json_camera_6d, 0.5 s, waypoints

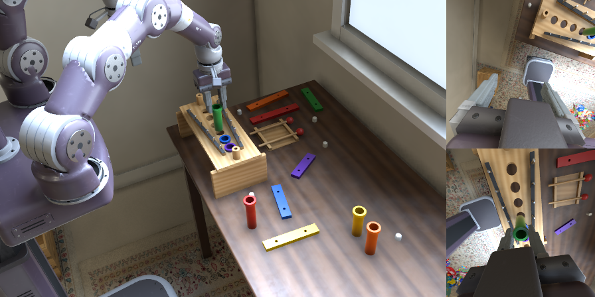R -21 -124 1379, 10 75 65, 92 -32 23, 33. L -274 -279 1406, 10 75 65, 48 53 -69, 94. Base. Camera 1743, -10 -75 -65
{"right": {"position": [-0.021, -0.124, 1.379], "rotation": [-0.378, -0.579, 0.723, 0.921, -0.318, 0.226], "gripper": 0.033}, "left": {"position": [-0.274, -0.279, 1.406], "rotation": [0.869, -0.387, 0.309, 0.484, 0.534, -0.693], "gripper": 0.094}, "base": [0.000, 0.000, 0.000]}

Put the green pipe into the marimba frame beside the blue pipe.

{"right": {"position": [-0.017, -0.102, 1.401], "rotation": [-0.377, -0.578, 0.723, 0.921, -0.318, 0.226], "gripper": 0.023}, "left": {"position": [-0.274, -0.279, 1.406], "rotation": [0.869, -0.386, 0.310, 0.485, 0.535, -0.692], "gripper": 0.094}, "base": [0.000, 0.000, 0.000]}
